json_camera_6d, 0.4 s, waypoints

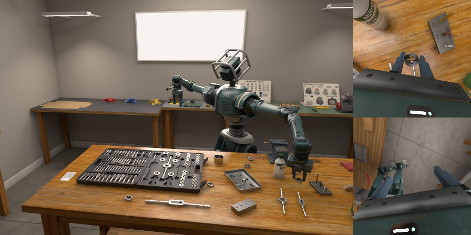R 7 -115 2147, 1 96 29, -44 -25 86, 110. L 628 308 1303, 20 83 51, 78 18 -59, 37. Base. Camera 756, -1 -96 -29
{"right": {"position": [0.007, -0.115, 2.147], "rotation": [-0.896, 0.135, -0.422, -0.443, -0.252, 0.860], "gripper": 0.110}, "left": {"position": [0.628, 0.308, 1.303], "rotation": [0.587, -0.521, 0.619, 0.785, 0.179, -0.593], "gripper": 0.037}, "base": [0.000, 0.000, 0.000]}

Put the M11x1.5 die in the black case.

{"right": {"position": [0.007, -0.115, 2.147], "rotation": [-0.896, 0.135, -0.422, -0.443, -0.252, 0.860], "gripper": 0.110}, "left": {"position": [0.628, 0.287, 1.297], "rotation": [0.586, -0.525, 0.617, 0.785, 0.180, -0.593], "gripper": 0.027}, "base": [0.000, 0.000, 0.000]}
